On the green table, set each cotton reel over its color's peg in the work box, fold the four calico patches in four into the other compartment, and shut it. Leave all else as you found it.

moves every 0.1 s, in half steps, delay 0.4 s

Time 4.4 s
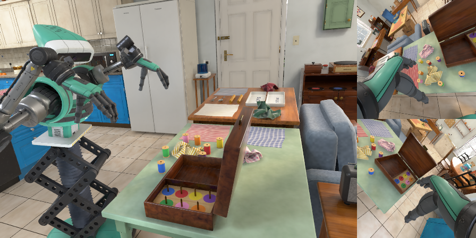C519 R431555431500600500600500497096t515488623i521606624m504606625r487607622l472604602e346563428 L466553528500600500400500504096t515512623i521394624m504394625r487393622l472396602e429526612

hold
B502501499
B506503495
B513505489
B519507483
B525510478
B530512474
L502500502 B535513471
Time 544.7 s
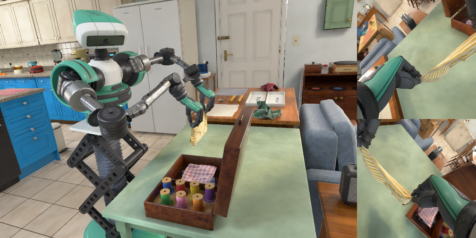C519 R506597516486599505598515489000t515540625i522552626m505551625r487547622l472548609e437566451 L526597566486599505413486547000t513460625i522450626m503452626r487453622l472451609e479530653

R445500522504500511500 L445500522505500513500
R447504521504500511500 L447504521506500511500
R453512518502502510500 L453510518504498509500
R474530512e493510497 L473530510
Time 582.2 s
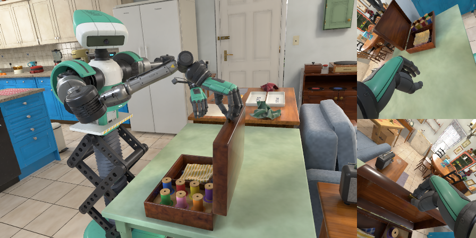C519 R535564439518598493591480464001t515535624i520551625m504552624r487553621l473549609e424544435 L513599554499600500485500599021t515471625i521435625m504435625r487435622l473433609e478541655

R466502511496500489500t500516495r501498499
R466502511496500489500
R465504509496500489500
R463504510496500489500
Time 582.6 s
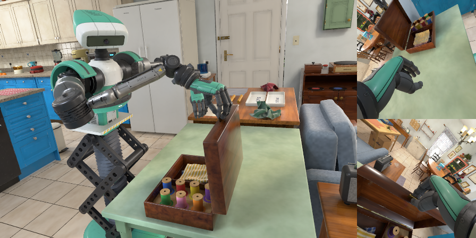C519 R528564442527596489589471465001t515535624i520551625m504552624r487553621l473549609e415546431 L513599554499600500485500599021t515471625i521435625m504435625r487435622l473433609e478541655

R464506512496500489500e459496490
R465508509496502489500
R465508509496502489500
R465510509496500489500
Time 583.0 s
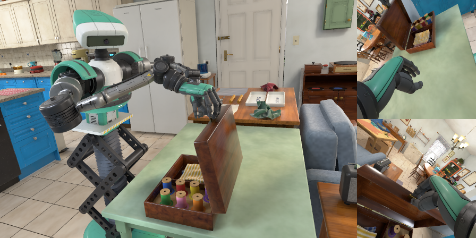C519 R521564444535593486586462466001t515535624i520551626m504552624r488553621l473549609e407548428 L513599554499600500485500599021t515471625i521435625m504435625r487435622l473433609e478541655

R465510509496500489500
R467512509496500489500
R467514509494502489500t501516494m501496498r500499500
R469514507494502491500
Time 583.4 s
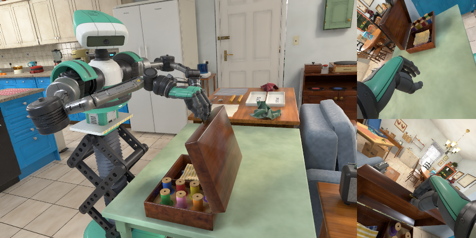C519 R515566447543589483583454467001t515535624i520551625m504552624r488553621l473549609e398547426 L513599554499600500485500599021t515471625i521435625m504435625r487435622l473433609e478541655

R473512506496500491500
R480510502498500492500
R484508501499500494500
hold
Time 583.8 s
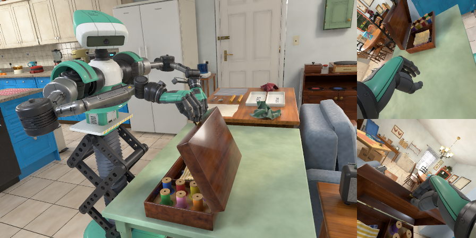C519 R508568450550584480578446469001t515535624i520551626m504552624r488553622l473549609e390548425 L513599554499600500485500599021t515471625i521435625m504435625r487435622l473433609e478541655

hold
R499500496
hold
hold
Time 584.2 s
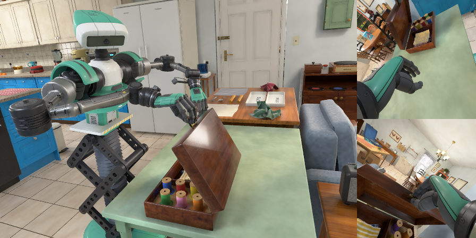C519 R504570451555581479575441471001t515535624i520551626m505552624r488553622l473549609e385548425 L513599554499600500485500599021t515471625i521435625m504435625r487435622l473433609e478541655

R494504499498502498500
R486508503497502495500
R478514505496502491500
R473518508496500489500
R471520508496500489500
R471522508496500489500
R471522508496500489500
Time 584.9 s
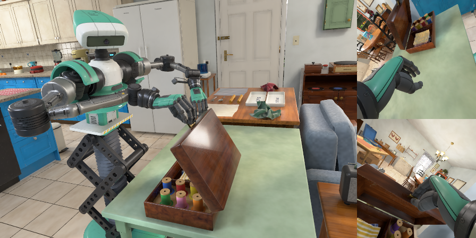C519 R503571452556580478574439471001t515535624i520551626m505552624r488553622l473549609e384548426 L513599554499600500485500599021t515471625i521435625m504435625r487435622l473433609e478541655

R471524508496500489500
R473524508496502489500
R473526508495502487500
R475526507495500487500
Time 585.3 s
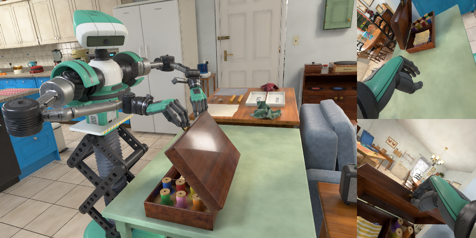C519 R497574454563574475569433473001t515535624i520551626m505552624r488553622l473549609e378548426 L513599554500600500485500599021t515471625i521435625m504435625r487435622l473433609e478541655

R475528507496500489500
R477528507494500489500
R477528507493500487500
R478530505495500487500
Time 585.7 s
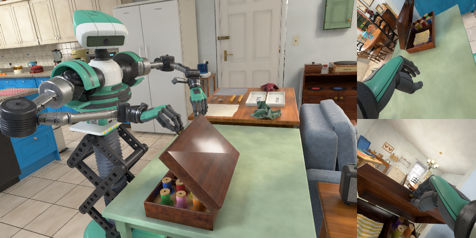C519 R492579456569567473562426475001t515535624i520551625m505552624r488553622l473549609e375548427 L513599554500600500485500599021t515471625i521435625m504435625r487435622l473433609e478541655

R478532505496500489500
R478532505496500489500
R480532504496502489500
R483532506496502489500
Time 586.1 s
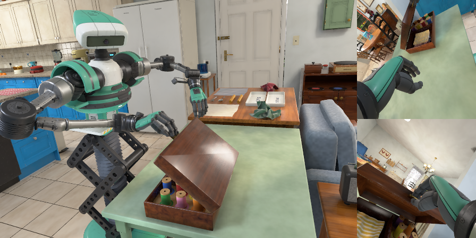C519 R487583458575559470555419479001t515535624i520551625m505552624r488553622l473549609e373549427 L513599554500600500485500599021t515471625i521435625m504435625r487435622l473433609e478541655

R483534506496500489500
R483534506496500489500
R484534503496500491500
R486532503496500491500
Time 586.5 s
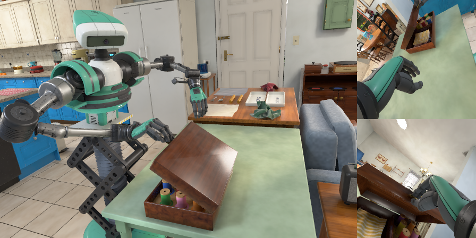C519 R483589460580551469548414481001t515535624i520551625m505552624r488553622l473549609e373553428 L513599554500600500485500599021t515471625i521435625m504435625r487435622l473433609e478541655

R488528502496500493500
R492524502497502495500t500517494i500491497
R494518501499502496500e511510502
R498510498500500498500
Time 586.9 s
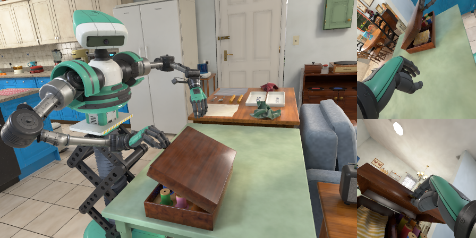C519 R479596461584543467540410484001t515535624i520551625m505552624r488553622l473549609e374558429 L513599554500600500485500599021t515471625i521435625m504435625r487435622l473433609e478541655

hold
hold
hold
R500504498
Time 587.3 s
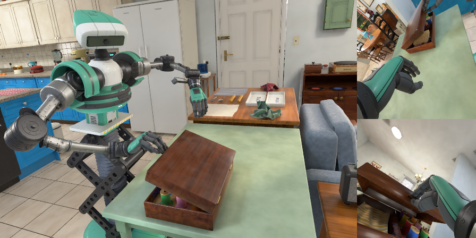C519 R477600462586538466536408486001t515535624i521551626m505552624r488552622l473549609e375561430 L513599554500600500485500599021t515471625i521435625m504435625r487435622l473433609e478541655

R498510500500500498500
R496518501497500497500
R494522501497500497500
R494522501499502494500
R494522501499502494500
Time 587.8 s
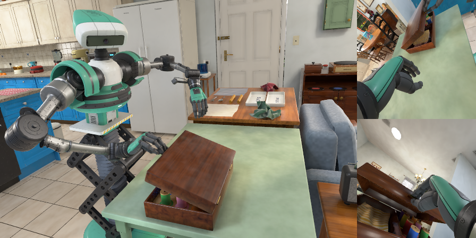C519 R476601462586538466535408486001t515535624i521551626m505552624r488552622l473549609e376561430 L513599554500600500485500599021t515471625i521435625m504435625r487435622l473433609e478541655

R494522501
R494522501498500498500
R494524501498500498500
R494524501500500498500
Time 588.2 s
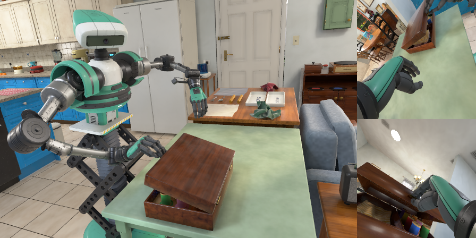C519 R475604463587534466532406487001t515535624i521551626m505552624r488552622l473549609e377565431 L513599554500600500485500599021t515471625i521435625m504435625r487435622l473433609e478541655

R496522501500500498500t500518493r500498499
R496520501
R498520500
R498518500500500500500
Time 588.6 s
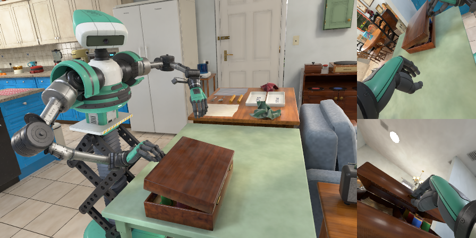C519 R474609463588532465530405488001t515535624i521551626m505552624r488552622l473549609e378568432 L513599554500600500485500599021t515471625i521435625m504435625r487435622l473433609e478541655

R498514498
R498510498500500500500
hold
hold
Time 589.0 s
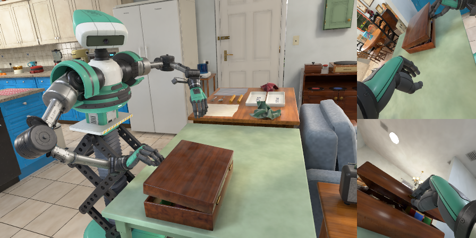C519 R473614464589531465528405489001t515535624i521551626m505551624r488551621l473549609e379571433 L513599554500600500485500599021t515471625i521435625m504435625r487435622l473433609e478541655

R500500498m499498499
hold
hold
R500502498
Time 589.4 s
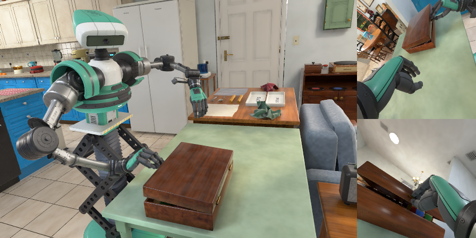C519 R472616464589530465528405489001t515535624i521551626m505551624r488551621l473549609e379572434 L513599554500600500485500599021t515471625i521435625m504435625r487435622l473433609e478541655

R500504498
R500506498
R500506498
R500506498m501498500
R500506498500500498500
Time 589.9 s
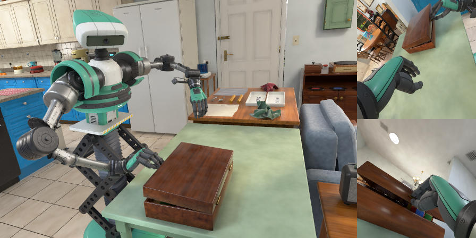C519 R472616464589530465528405489001t515535624i521551626m504551624r488551621l473549609e379572434 L513599554500600500485500599021t515471625i521435625m504435625r487435622l473433609e478541655

R500506498
R500506498
R500506500
R500506500
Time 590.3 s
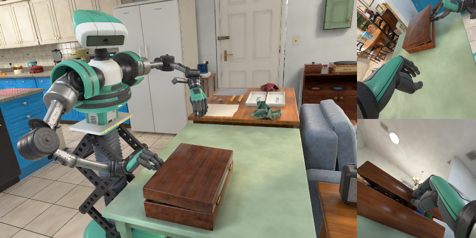C519 R472618464589530465528405489001t515535624i521551626m504551624r488551621l473549609e379573434 L513599554500600500485500599021t515471625i521435625m504435625r487435622l473433609e478541655

R500506498
R500506498
R500506500
R500506500
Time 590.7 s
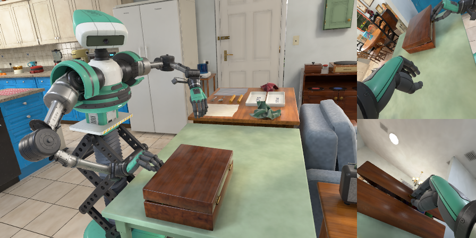C519 R472619464589529465527404489002t515535624i521551626m504552624r488551621l473549609e380574435 L513599554500600500485500599021t515471625i521435625m504435625r487435622l473433609e478541655

R500508498
R500508498
R500506500
R500506500
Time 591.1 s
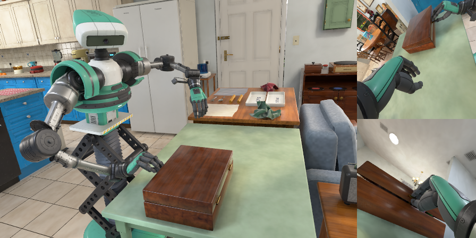C519 R472620464589529465527404489002t515534624i521551626m504552624r488551621l473549609e380575435 L513599554500600500485500599021t515471625i521435625m504435625r487435622l473433609e478541655

R500508498
R500500500500500500500
hold
R502498498500500502500
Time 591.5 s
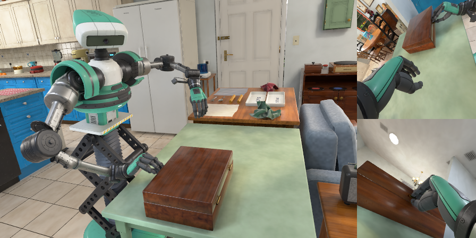C519 R472621464589529465527404489002t515535624i521551626m504552625r488551621l473549609e380576436 L513599554500600500485500599021t515471625i521435625m504435625r487435622l473433609e478541655

hold
hold
hold
Rt500513496i499493497m500498499r500499500
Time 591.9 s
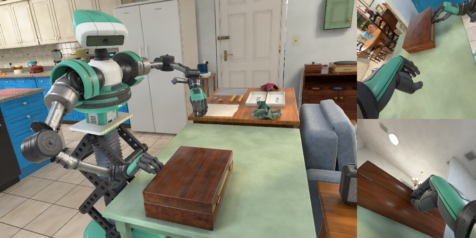C519 R472621464589528465526404489002t515535624i521552626m504552625r487552621l473549609e380576436 L513599554500600500485500599021t515471625i521435625m504435625r487435622l473433609e478541655

Rt500504499i500498499m500499500r501500500
Rt500499500i500501500m500501500r500501500l500501500
Ri500502500m500502500r500502500l500502500
Rt500499499i500503500m500503500r499503500l500503500
Rt500498499i500503500m500503500r500503500l500503500
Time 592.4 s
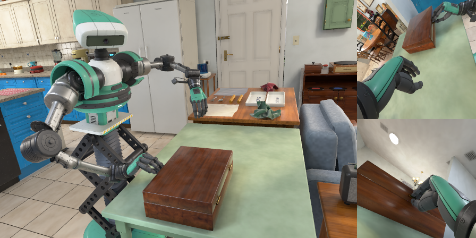C519 R472621464589529465527404489002t515534624i521551626m504552625r487551621l473549609e380576436 L513599554500600500485500599021t515471625i521435625m504435625r487435622l473433609e478541655

Rt500496499i500508500m500507500r500508500l500506500
R500500500t500497500i500512500l499509500
Rt500499501i500512500m500504501
Rt500502501i499510501m500502501l500507501
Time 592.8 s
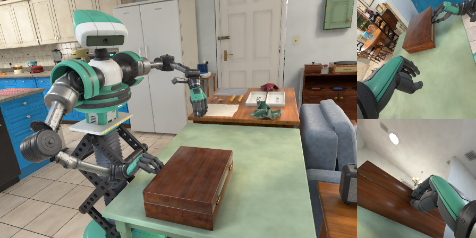C519 R472621464589529465527404489006t515532624i521552625m504554625r488553621l473551609e380576436 L513599554500600500485500599021t515471625i521435625m504435625r487435622l473433609e478541655

Rt500503500
Rt500503500
R500498500l500501500
Ri500505502
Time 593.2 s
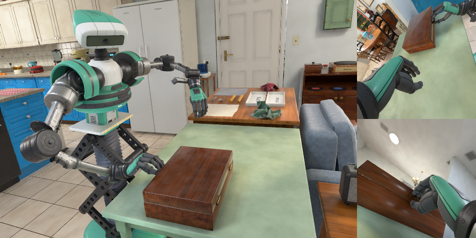C519 R471621464589529465527404489016t515529624i521560624m504560625r488561621l472559609e380576436 L513599554500600500485500599021t515471625i521435625m504435625r487435622l473433609e478541655

R498498500i501504502r500501500
Rt500505499i501502501m500499500
Rt501510497i500498499m500498499
Rt501511497i500496499m500496499r500496500l500496500
Rt500508498i500497499m500498499
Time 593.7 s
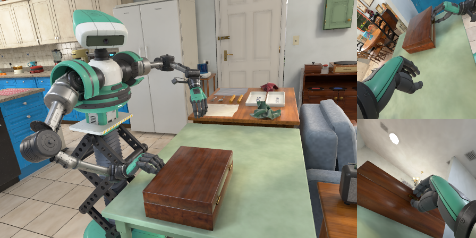C519 R471621464589529465527404489015t515532624i520563625m504561625r488561621l472563610e380576436 L513599554500600500485500599021t515471625i521435625m504435625r487435622l473433609e478541655

Rt499494502i500499501m500502501r500501500l500501500
R493496504t499485502i500506501m500510501r500509500l501508500 L498498502t500505500i500495500m500495500r500494500l500495500
R483494508t500478501i500512501m500514501r500511500l500511500 L497496503t500511500i500489500m500489500r500489500l500489500
R469488509500500502500t500477499i500516500m500516500r500512500l500513500 L493494504t500515500i500485500m500485500r500488500l500485500
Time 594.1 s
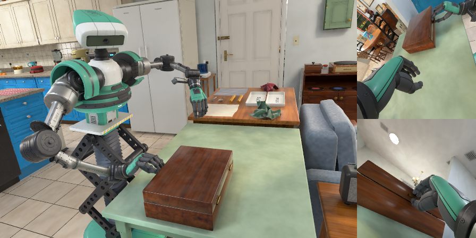C519 R471621464589529465527404489008t516537623i521562625m504559625r487561621l472563610e380576436 L513599554500600500485500599021t515471625i521435625m504435625r487435622l473433609e478541655

R459482509501498504500i500517500m500517500r500514501l500518500 L489492506t500517500i500483500m500484500r500486500l500484500
R455474499502496508500t500487500i500517500m500517500r500516501l501516500 L488490509t500515500i500486500m500486500r500485500
R458468486503494514500t500493500r500515500l501510499 L488490509
R462462477506492517500l500504499 L489490506l500497499
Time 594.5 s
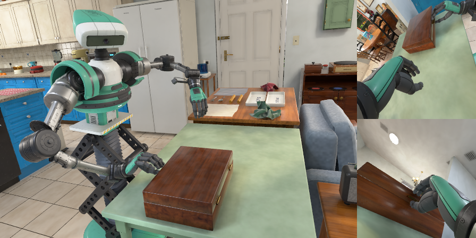C519 R470621465589529465527404489028t515524625i521567626m504568626r487567621l473568610e379575435 L513598555500600500485500599031t515476625i521430625m504430625r487430622l473427610e478541655

R466462474506490519500l499503499 L489492506l500497499
R466460473506490519500 L488492509
R466460473506492519500 L488492509
R466460474506492519500l500503499 L488490509
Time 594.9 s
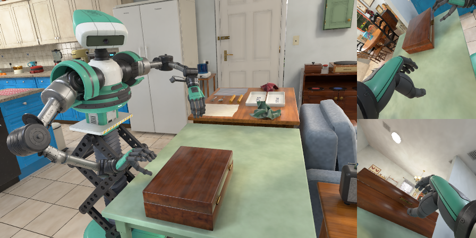C519 R461616464588535467533406489068t515505624i521588626m504588626r487586622l473588609e373566432 L511597556500600500485500599068t515494625i521412625m504412625r487412622l472411609e476540657

R466460474506490517500 L488490509
R468462474504492518500 L490492508
R471466478503492516500 L491492506
R475472481505494513500 L493494504
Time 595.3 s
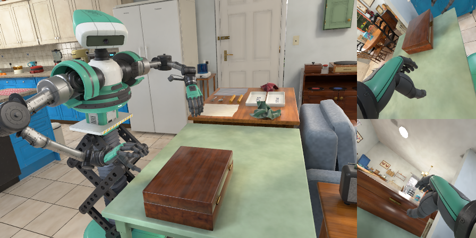C519 R453608459584549475547413487071t515504624i521589626m504590626r487590622l472590609e363546429 L508595558500600500485500599070t515496625i521411625m504411625r487410622l472408608e473540659

R482480483504494509500 L493494504
R489488488501496506500
R494496493
L500500500
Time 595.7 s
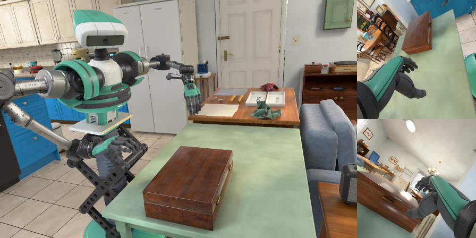C519 R446601454578560482559420487071t515504624i521589626m504590626r487590622l473592608e356524433 L506593559500600500485500599070t515496625i521411625m504411625r487410622l472408608e471539660

hold
hold
hold
hold
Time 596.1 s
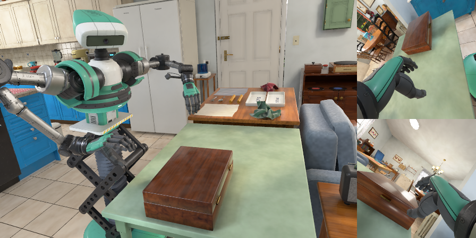C519 R443598452575564485563424488071t515504624i521589626m504590626r487590622l473592608e355516437 L505592560500600500485500599070t515496625i521411625m504411625r487410622l472408608e470539661

hold
hold
hold
hold
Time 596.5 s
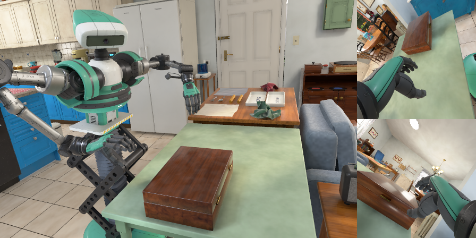C519 R443598452575564485563423488071t515504624i521589626m504590626r487590622l473592608e355516437 L505592560500600500485500599070t515496625i521411625m504411625r487410622l472408608e470539661

hold
hold
hold
hold
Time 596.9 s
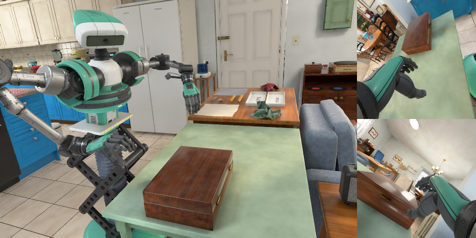C519 R443598452575564485563423488071t515504624i521589626m504590626r487590622l473592608e355516436 L505593560500600500485500599070t515496625i521411625m504411625r487410622l472408608e470539661

done
